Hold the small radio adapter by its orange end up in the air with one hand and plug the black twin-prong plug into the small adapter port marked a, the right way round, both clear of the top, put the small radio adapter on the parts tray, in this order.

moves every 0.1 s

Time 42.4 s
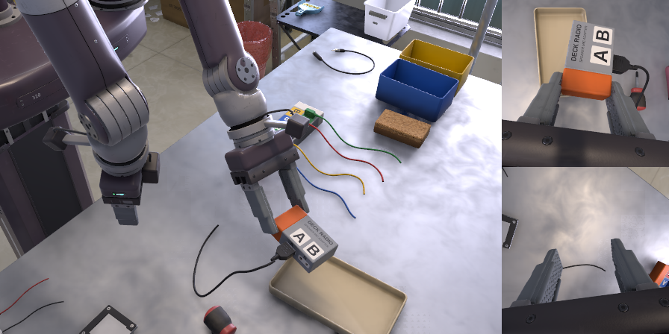C543 R456647380489595529500471596061e432532381 L519652371540579453427496431054e468558440

L534535487496470491500
L528538492497473492500
L518531497498480493500
L509521500498488495500
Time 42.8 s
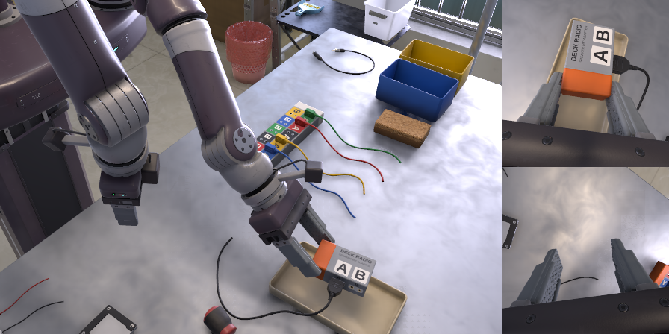C543 R456647380489595529500470596061e432532381 L532668367563573471458500409054e467584432

L503510502499494497500
hold
L499499502
hold
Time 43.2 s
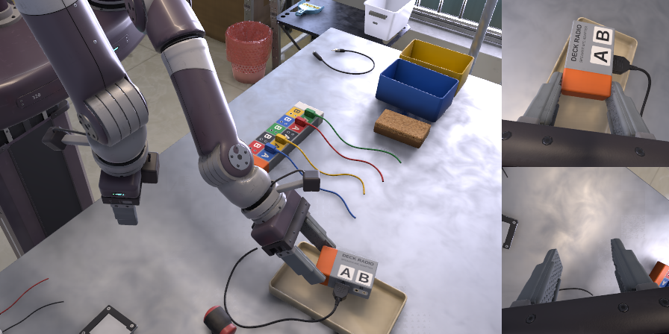C543 R455647380489595529500470596061e432532381 L532670367566571474463500407054e466589431

hold
hold
L500498501
L501498502
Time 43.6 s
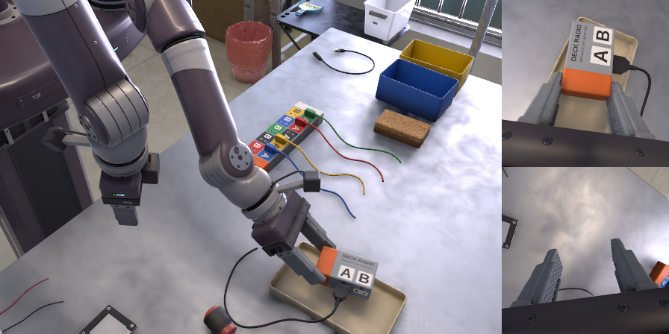C543 R456647380489595529500470596061e432532381 L533670367566571474463500407054e467589431

L500498502
hold
hold
hold
L501504501
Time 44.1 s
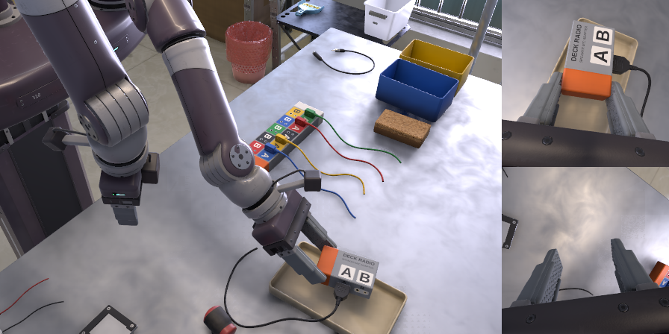C543 R456647380489595529500470596061e432532381 L533670367566571474463500407054e467589431

L502509501
L502514501
L502517501499501500500
L501516502
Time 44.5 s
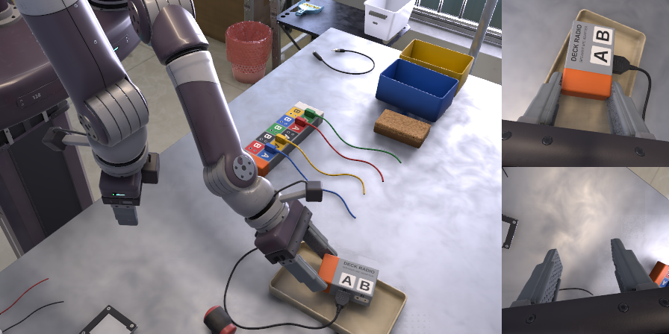C543 R456647380489595529500470596061e432532381 L534677367565571474463500407054e468594430

L499512502499500499500
L499507501
L499504501
hold
